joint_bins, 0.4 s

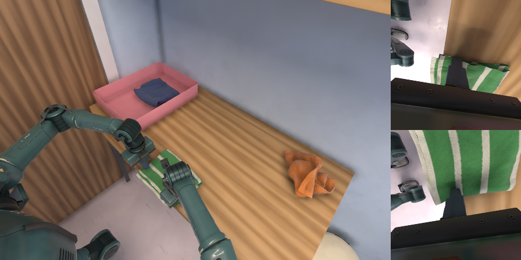R joints 100 32 -97 102 -84 77 -20, 458 -73 776, 8 14 -99, 100 -1 8, 0. L joints 87 37 -82 104 -93 92 157, 458 117 777, 8 -6 -100, 100 1 8, 0. Torso joints 181. Base. Camera 252 -340 1475, 50 47 -72, 70 -72 2

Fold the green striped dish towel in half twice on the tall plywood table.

129 131 128 139 127 128 136 1 127 132 129 139 128 129 135 1 128 128 128 128
